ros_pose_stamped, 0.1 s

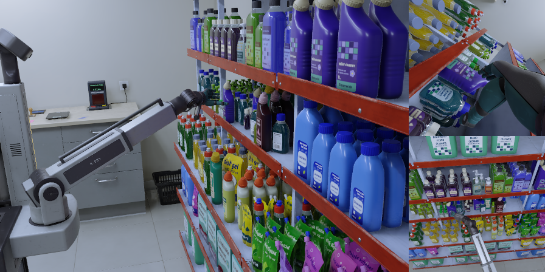R 851 327 448, 98 8 -17, -8 100 -1, 93, tips 15 -13 121, 22 107 118, 4 109 121, -12 109 118, -29 105 96. Base. Camera 328 -1575 832, 21 94 -27, 97 -23 -4
pose: {position: {x: 0.8508, y: 0.3271, z: 0.4477}, orientation: {x: -0.034, y: 0.765, z: 0.022, w: 0.642}}
gripper: {position: 0.0931}
thumb: {thumb_x: 0.0151, thumb_y: -0.0132, thumb_z: 0.1207}
index: {index_x: 0.0217, index_y: 0.1073, index_z: 0.1176}
middle: {middle_x: 0.0037, middle_y: 0.1087, middle_z: 0.1211}
ring: {ring_x: -0.0125, ring_y: 0.1091, ring_z: 0.1177}
little: {little_x: -0.0286, little_y: 0.1050, little_z: 0.0962}
base: {forward: 0.0000, left: 0.0000, turn_left: 0.000}

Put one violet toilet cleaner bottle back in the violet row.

pose: {position: {x: 0.8591, y: 0.3592, z: 0.4470}, orientation: {x: -0.028, y: 0.773, z: 0.017, w: 0.633}}
thumb: {thumb_x: 0.0152, thumb_y: -0.0162, thumb_z: 0.1187}
index: {index_x: 0.0216, index_y: 0.1096, index_z: 0.1163}
middle: {middle_x: 0.0037, middle_y: 0.1102, middle_z: 0.1198}
ring: {ring_x: -0.0124, ring_y: 0.1107, ring_z: 0.1165}
little: {little_x: -0.0286, little_y: 0.1070, little_z: 0.0942}
base: {forward: -0.0001, left: 0.0001, turn_left: 0.000}
